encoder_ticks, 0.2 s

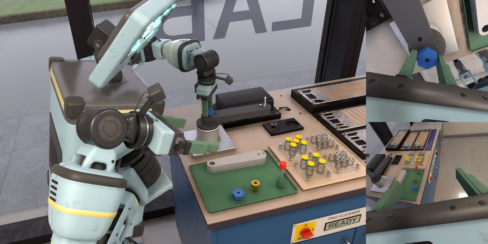R joints 123 133 -21 143 -43 81 21, 135 -365 449, 90 10 -42, 13 -99 4, 110. L joints 110 39 -91 109 95 -91 -157, 438 159 158, 0 0 -100, -73 -68 0, 40. Torso joints 489. Base. Camera -124 -922 860, 33 78 -52, 91 -42 -5
3452,3558,1809,3680,1559,2966,2285,110,3299,2488,1017,3285,3129,1007,260,40,489,0,0,2048

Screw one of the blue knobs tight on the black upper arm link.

3452,3559,1809,3680,1559,2966,2284,110,3299,2487,1018,3282,3130,1006,265,55,489,0,0,2048
